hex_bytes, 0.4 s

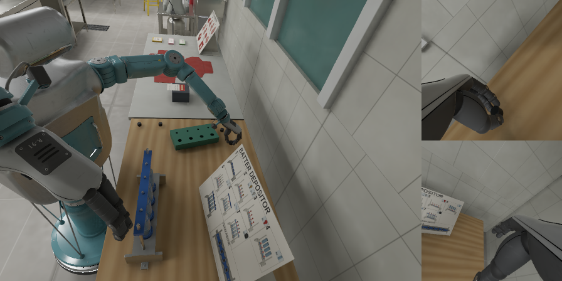R -141 314 168, 0 100 0, 91 0 -41, 96, tips 15 -12 123, 21 106 124, 4 106 125. L 197 811 857, 0 100 0, -100 0 6, 14, tips 15 -32 124, 24 -61 126, 6 -62 125. Base. Camera 856, 8 69 72, 99 -11 0

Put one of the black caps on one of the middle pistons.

800800800800800800000800800800800800800800800800A629B56AA800800800FED800800800800800800800800800800800800
